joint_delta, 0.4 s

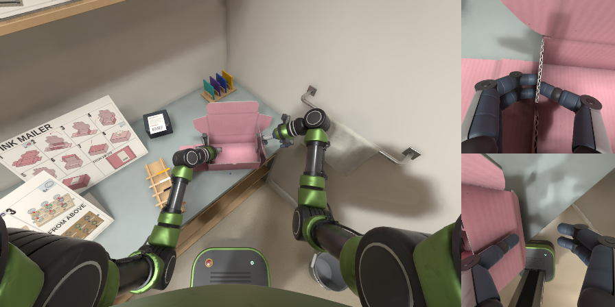R joints 10 16 96 53 -103 91, 596 -195 93, 23 17 -96, 4 -99 -16, 58, tips 0 -38 136, 12 37 138, -12 37 138. L joints -9 0 100 38 -57 77, 610 103 27, 67 4 -74, 6 -100 -1, 0, tips 0 7 127, 12 -8 130, -12 -8 129. Torso joints 629. Base. Head 0 58. Camera 101 -1 800, 53 0 -85, 0 -100 0

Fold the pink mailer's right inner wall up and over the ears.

R484475447643579490501t500500500i500501500m500500500 L501503492503500498500t500494498i500507497m500510493
